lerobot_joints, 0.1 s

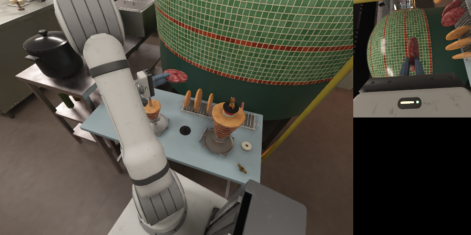R joints 33 29 127 -92 89 66, 287 -417 1141, -52 -86 0, -1 0 -100, 13. Torso joints 560. Base. Head -61 50. Camera -39 83 1587, 31 -56 -77, -88 -48 0
{"j1.pos": 33.4, "j2.pos": 28.7, "j3.pos": 127.4, "j4.pos": -92.3, "j5.pos": 89.3, "j6.pos": 65.9, "grip.pos": 12, "t1.pos": 560.4, "forward.pos": 0.0, "left.pos": 0.0, "turn_left.pos": 0.0, "pan.pos": -61.1, "tilt.pos": 50.5}

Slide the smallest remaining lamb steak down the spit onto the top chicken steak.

{"j1.pos": 25.7, "j2.pos": 31.7, "j3.pos": 121.7, "j4.pos": -84.7, "j5.pos": 92.7, "j6.pos": 63.5, "grip.pos": 10, "t1.pos": 560.3, "forward.pos": 0.0, "left.pos": 0.0, "turn_left.pos": 0.0, "pan.pos": -61.0, "tilt.pos": 50.5}
